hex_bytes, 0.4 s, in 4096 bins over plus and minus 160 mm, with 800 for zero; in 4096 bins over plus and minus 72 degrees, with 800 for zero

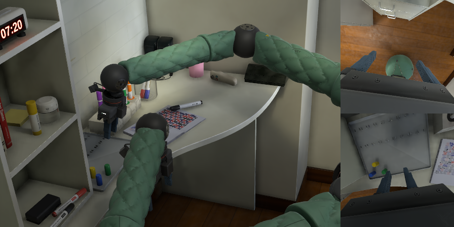R -260 888 1493, -19 98 8, 39 0 92, 34. L -93 903 1168, 0 100 0, 45 0 90, 110. Base. Camera 1768, -3 49 87, 100 7 0

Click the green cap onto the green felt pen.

6AE5509D2800800800B07800800800800800800000800800800
